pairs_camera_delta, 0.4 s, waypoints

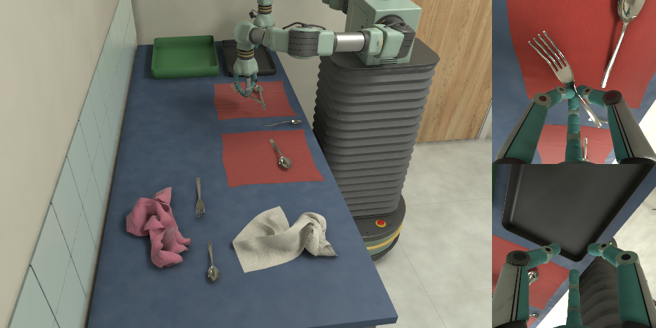R 79 -529 1944, 0 80 60, 99 -7 10, 49, tips 0 -33 146, 28 16 146, -28 16 146. L 0 -276 1690, 0 80 60, 74 -41 53, 2, tips 0 13 147, 6 -4 146, -6 -4 146. Base. Camera 874, 0 -80 -61

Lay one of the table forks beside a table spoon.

R: position x=+1 y=-1 z=-1 grip=-1 thumb thumb_x=+0 thumb_y=+0 thumb_z=+0 index index_x=+0 index_y=+0 index_z=+0 middle middle_x=+0 middle_y=+0 middle_z=+0 | L: position x=+37 y=-35 z=+47 rotation rx=+0.2 ry=+19.0 rz=+14.6 grip=-2 thumb thumb_x=+0 thumb_y=-14 thumb_z=-7 index index_x=-15 index_y=+9 index_z=-10 middle middle_x=+15 middle_y=+10 middle_z=-11 | base forward=+0 left=+0 turn_left=+0.0
